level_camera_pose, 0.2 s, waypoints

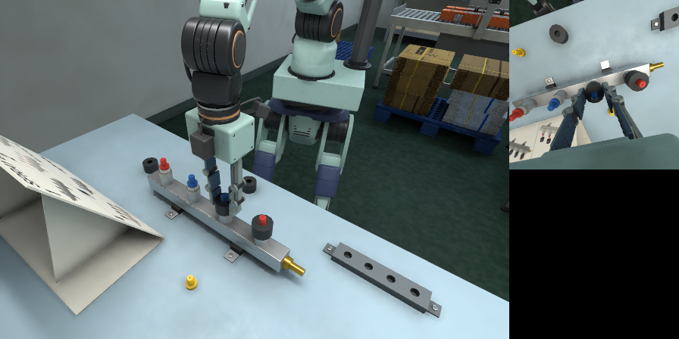R -47 390 385, 1 100 -1, 79 -1 -61, 39. Base. Camera 496, 2 63 77, 100 -3 0
R488597346501600499579499439039 B500500500

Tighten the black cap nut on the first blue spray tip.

R488597346501600500541500409029
